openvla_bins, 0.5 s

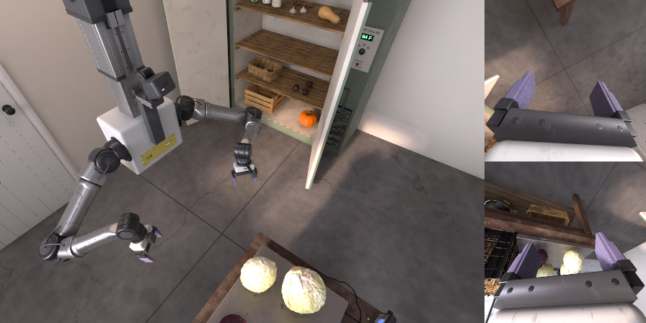R -362 346 1058, 27 66 70, 10 -74 66, 94. L 12 92 1318, 4 83 56, -96 18 -20, 94. Base. Camera 1295, 1 -67 -74

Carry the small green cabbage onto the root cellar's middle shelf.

128 128 128 128 128 128 255 128 128 128 128 128 128 255 130 45 111
